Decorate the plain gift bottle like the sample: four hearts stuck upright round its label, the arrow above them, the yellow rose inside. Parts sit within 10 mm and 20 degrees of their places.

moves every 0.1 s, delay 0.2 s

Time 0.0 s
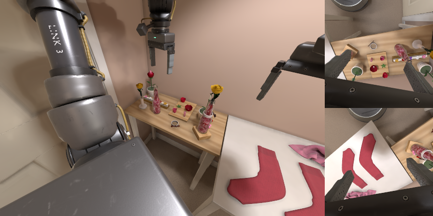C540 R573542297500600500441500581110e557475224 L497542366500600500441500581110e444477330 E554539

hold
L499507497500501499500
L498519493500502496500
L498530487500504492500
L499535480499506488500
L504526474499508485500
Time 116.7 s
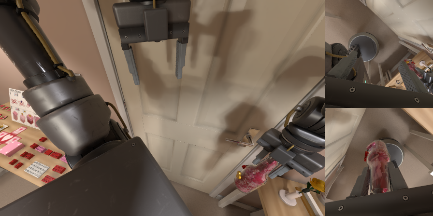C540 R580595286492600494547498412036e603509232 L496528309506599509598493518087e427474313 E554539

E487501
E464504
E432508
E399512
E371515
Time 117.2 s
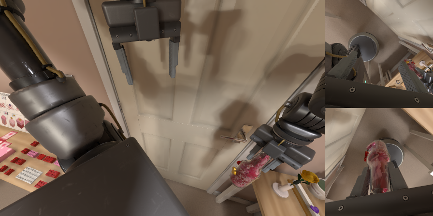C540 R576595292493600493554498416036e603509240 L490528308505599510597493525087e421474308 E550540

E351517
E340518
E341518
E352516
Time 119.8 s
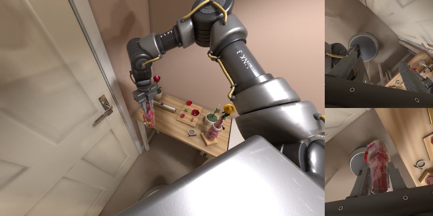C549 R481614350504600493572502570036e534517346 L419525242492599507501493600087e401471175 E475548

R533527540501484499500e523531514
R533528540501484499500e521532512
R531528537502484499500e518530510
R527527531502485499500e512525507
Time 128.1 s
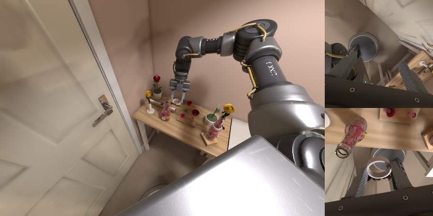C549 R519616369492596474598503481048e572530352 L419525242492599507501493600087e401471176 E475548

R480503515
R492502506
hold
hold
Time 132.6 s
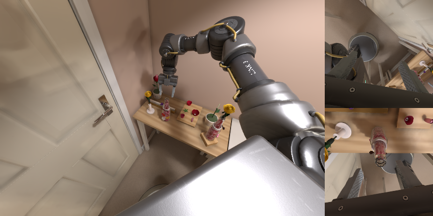C549 R504615381493598479598502479068e551528353 L419525242492599507502493600087e401471175 E475548

R455506529514473501500e450509493
R454512529514473501500e452520494
R456513528514474502500e458523494
R462511524513477502500e468519494
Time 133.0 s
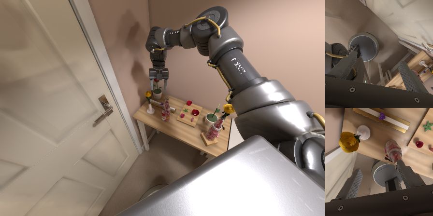C549 R490611391497600494599504514072e534526350 L419525242492599507501493600087e401471176 E475548

R469508519511481502500e477516495
R482504511507489501500e490511498
R493502505503496501500e497505500
hold
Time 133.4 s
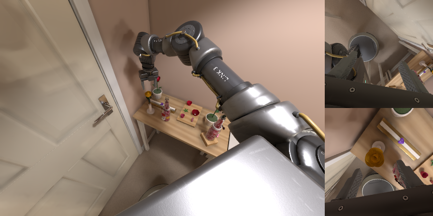C549 R475615400494599510589501545072e520533347 L419525242492599507501493600087e401471175 E475548

hold
hold
hold
R499510499
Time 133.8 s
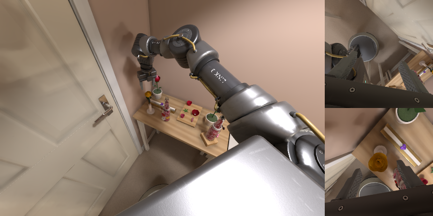C549 R473616401493599512588500548072e519535347 L419525242492599507501493600087e400471175 E475548

R499521498
R499530498
R500532499
R500530500
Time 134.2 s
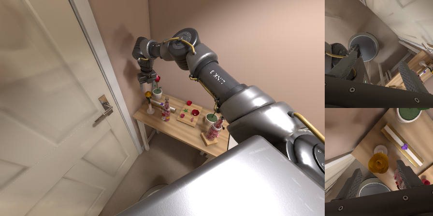C549 R473621401493599512588500548072e519537347 L419525242492599507501493600087e401471176 E475548

R500527499
R500519499
R500514500
R500507501
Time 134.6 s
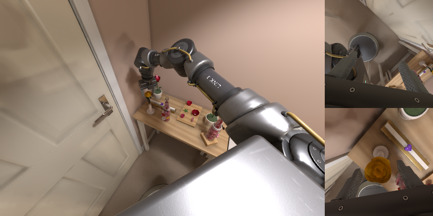C549 R473632400493599512588500548072e519544348 L419525242492599507501493600087e401471175 E475548

R500503500
hold
R500499499500500500497
R500499500500500500496
hold
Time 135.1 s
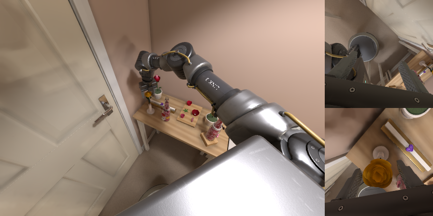C549 R473635401493599512588500548072e518547348 L419525242492599507501493600087e401471175 E475548

R501500500500500500497
hold
R500500500500500500497
hold
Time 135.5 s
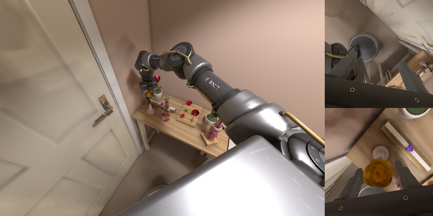C549 R473635401493599512588500548065e518547348 L419525242492599507501493600087e401471175 E475548

R500500500500500500497
hold
R500500500500500500497
hold
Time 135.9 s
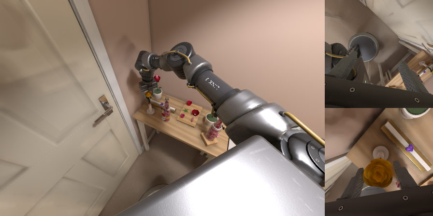C549 R473635401493599512588500548059e518547348 L419525242492599507501493600087e401471175 E475548

R500500500500500500497
hold
R500500500500500500497
hold
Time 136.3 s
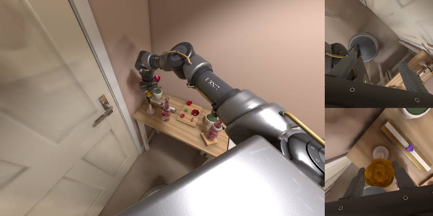C549 R473635401493599512588500548054e518547348 L419525242492599507501493600087e401471175 E475548

hold
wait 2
R500490500500500500497
R500479500500500500496
R500466500501500500508
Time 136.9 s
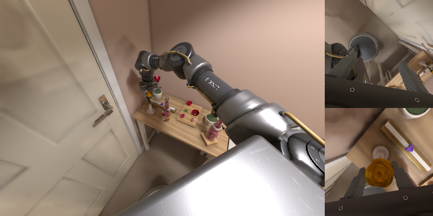C549 R473635401493599512588500548051e518547348 L419525242492599507501493600087e401471175 E475548

R501462499500500500500
R501458499500500500508
R501458499499502500500
R503458498499510501500
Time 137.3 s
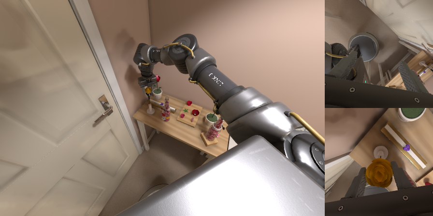C549 R473624401493599513588500548049e520540348 L419525242492599507501493600087e401471175 E475548

R506458496498521503500
R513460492498531504500
R519463487497536504508e527475502
R524464485497539503500e530467498
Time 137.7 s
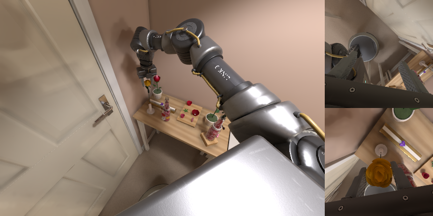C549 R474608400493599512593502536048e522530347 L419525242492599507501493600087e401471175 E475548

R526464483497539502500e528464494
R528465482497538501500e525465492
R528466481496538500500e522466489
R529467481497539499508e517464486
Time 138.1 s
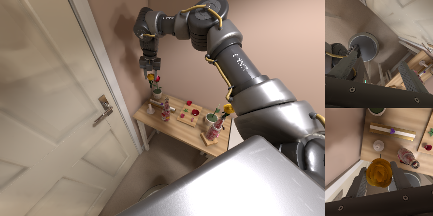C549 R483592394495599512598507481047e535515346 L419525242492599507502493600087e401471175 E475548

R529469482497539498500e513467484
R531473482498539496500e510470483
R531478482499538495500e508473483
R530486483500532494500e509480488
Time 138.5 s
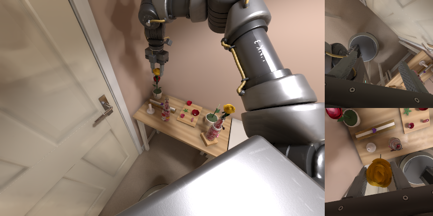C549 R493581388501599510580506440046e541505342 L419525242492599507501493600087e401471175 E475548

R526493485500525495508e510487492
R517499491500514497500e507493496
R508500497
hold
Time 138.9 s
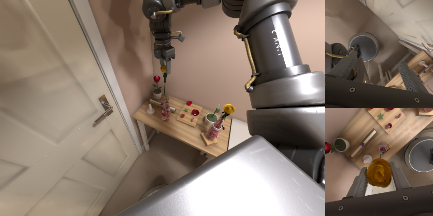C549 R505575381511599507545501411045e546496336 L419525242492599507501493600087e401471176 E475548

hold
hold
R500500499500500500508
R500501500
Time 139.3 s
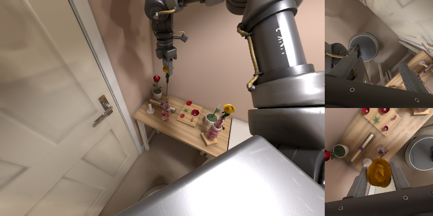C549 R506575380512599507543501410044e546496336 L419525242492599507501493600087e401471175 E475548

R501505500
R501512501
R501524501
R501533501
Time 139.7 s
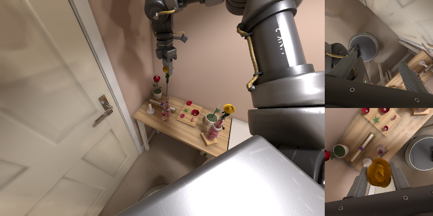C549 R506575380512599507543501410043e546496336 L419525242492599507501493600087e401471175 E475548

R501539500
R500540500
R500541500
R500539500500500500508
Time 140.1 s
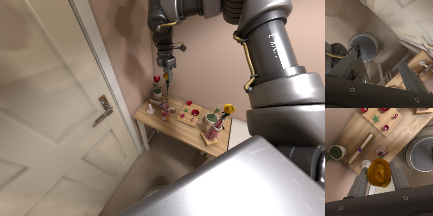C549 R507587381512599507543501410043e547502341 L419525242492599507501493600087e401471175 E475548

R500534500e499517509
R500527500
R500521500
R500518499
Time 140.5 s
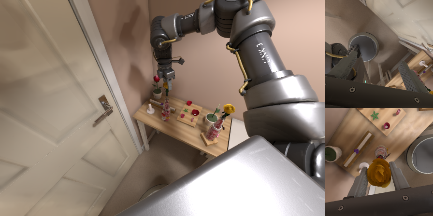C549 R507602380512599506543501410043e547511346 L419525242492599507501493600087e401471175 E475548

R500515499
R500513500
R500508500e502509504
hold
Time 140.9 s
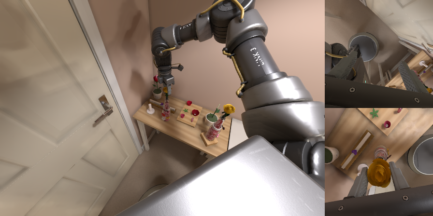C549 R507610380512599507543501410042e547516348 L419525242492599507501493600087e401471175 E475548

hold
hold
R500500500500500500531
R500500500
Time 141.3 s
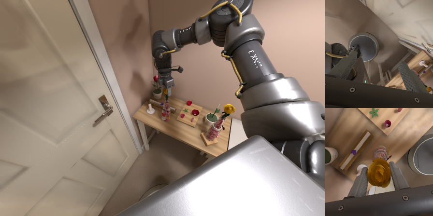C549 R507611380512599507543501410042e547517349 L419525242492599507501493600087e401471175 E475548

hold
hold
hold
hold
R500498499
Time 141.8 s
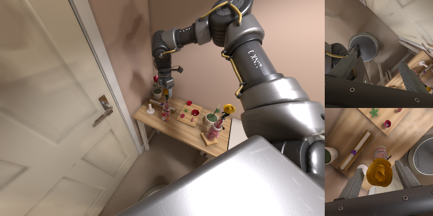C549 R507612381512599507543501410072e547517349 L419525242492599507501493600087e401471175 E475548

R500489500
R500478500
R500469498
R500466492
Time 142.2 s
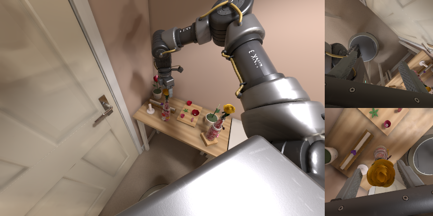C549 R507610380512599507543501410073e548516348 L419525242492599507501493600087e401471175 E475548

R500470477
R500476463500500499500e510478488
R500480458
R500482463499500500500
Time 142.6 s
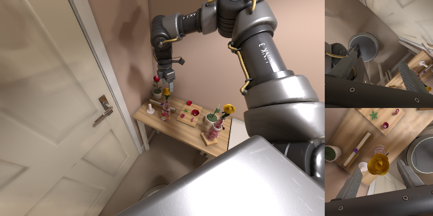C549 R507598377512599507543501410073e550509345 L419525242492599507501493600087e401471175 E475548

R500488477
R500495490
hold
hold
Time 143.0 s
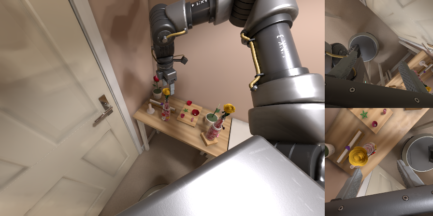C549 R506591364512599507543501410073e554502342 L419525242492599507501493600087e401471176 E475548

hold
hold
hold
hold
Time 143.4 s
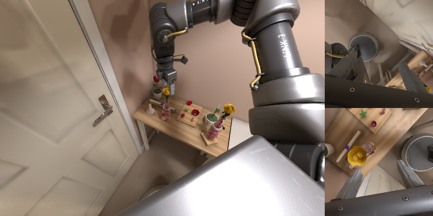C549 R507591363512599506543500410073e554502341 L419525242492599507501493600087e401471175 E475548

hold
hold
hold
hold
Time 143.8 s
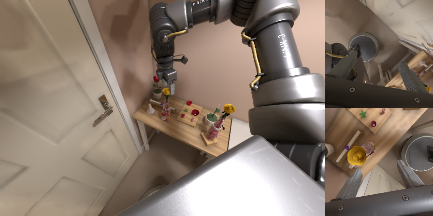C549 R507591363512599506543500410073e554502341 L419525242492599507501493600087e401471175 E475548

hold
hold
hold
hold
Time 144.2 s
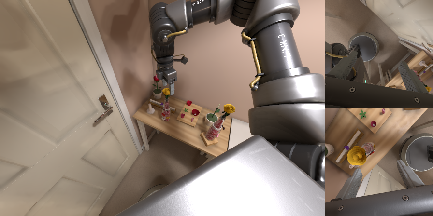C549 R507591363512599506543500410073e554502341 L419525242492599507501493600087e401471175 E475548

done
